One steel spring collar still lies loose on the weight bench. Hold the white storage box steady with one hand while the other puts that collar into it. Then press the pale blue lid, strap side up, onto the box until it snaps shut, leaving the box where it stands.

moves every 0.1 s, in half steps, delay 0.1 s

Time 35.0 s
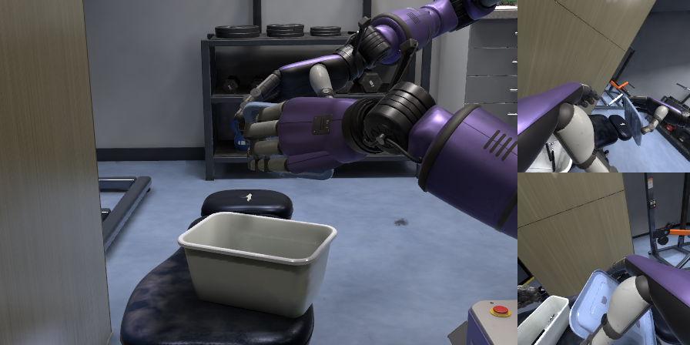C516 R517576646472559424405496532168t526472710i537696712m507694714r479694708l451681680e657517775 L531570578521541589597504476168t526543701i537293701m507293702r478293696l450296662e645585440

R531462472470500507500 L491510551524500490500
R528462475473500507500 L488508548521502490500
R527460473472500508500t495520503m501484503r500493502 L490508549521502490500
R526462472472500508500 L490508549521502490500
R528464472472500508500 L491508551521502490500e486508559
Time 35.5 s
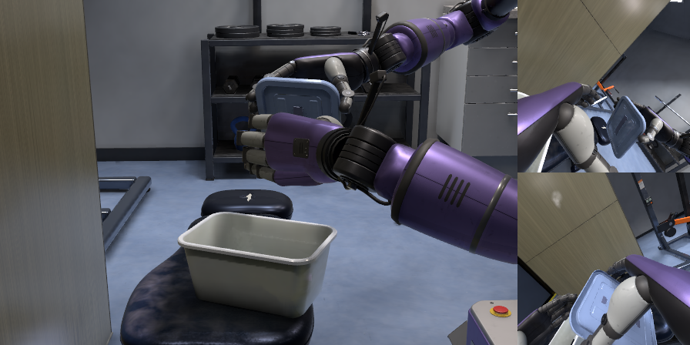C516 R524563638468536413406497534168t526472710i538696712m508694714r479694708l451681680e668527774 L528571593530517594595502469168t526543701i537293701m507293702r478293696l450296662e643589455

R528460472469502508500 L493506552521502490500e476498544
R528460469469502508500 L494506554518502490500e472494537
R528460469470502510500 L498506558516502490500e474494539
R527460470470502510500 L508504565510500493500e484500547
R524464476472500508500 L519500574504498496500e496504549
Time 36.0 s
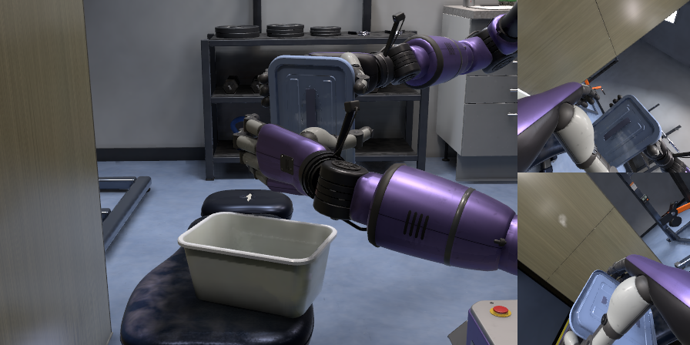C516 R530551631464512407407499536168t526472710i538695712m508694714r479694708l451681680e681547765 L526571608538496592593501462168t526543701i537293701m507293702r478293696l450296662e637589468

R516478485480500506500 L526498575e501504541
R509488492t497520503i499476507 L528496568
R504496496494500503500 L525496554
R503496500 L520496540
Rt497521503m500484503 L513498524
